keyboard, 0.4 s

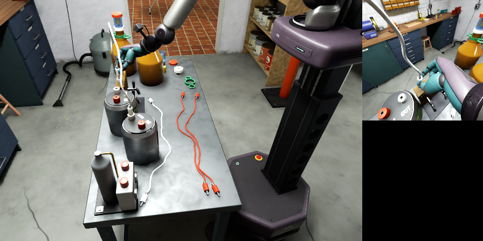R -250 501 900, -51 72 -47, -70 -2 72, 3, tips 16 35 123, 16 60 125, 7 45 63, -10 43 56, -22 42 51. Base. Camera 726, 0 65 76, 100 0 0

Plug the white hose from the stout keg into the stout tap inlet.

> f7 x3
